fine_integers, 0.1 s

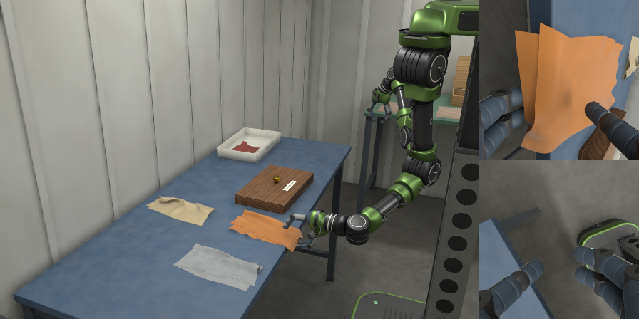R 278 -510 1043, -1 0 -100, -95 30 1, 30, tips 0 -24 146, 12 23 147, -12 23 147. L 403 399 869, 78 -6 -62, 62 -5 78, 52, tips 0 34 145, 12 -35 146, -12 -35 147. Base. Camera -5 1671 1690, 40 -84 -38, -90 -43 -1
27782,-50981,104346,18580,-25226,-133,2989,0,-2413,14577,1151,2282,14666,-1152,2289,14683,40314,39925,86911,17390,16045,7736,5223,0,3438,14502,1152,-3476,14645,-1151,-3516,14652,0,0,0

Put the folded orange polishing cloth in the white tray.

27778,-50989,104344,18573,-25218,-135,3006,0,-2437,14582,1152,2259,14683,-1151,2323,14692,40030,39951,86984,17388,16048,7736,3836,0,2338,14302,1152,-2676,14545,-1152,-2716,14552,-11,0,1
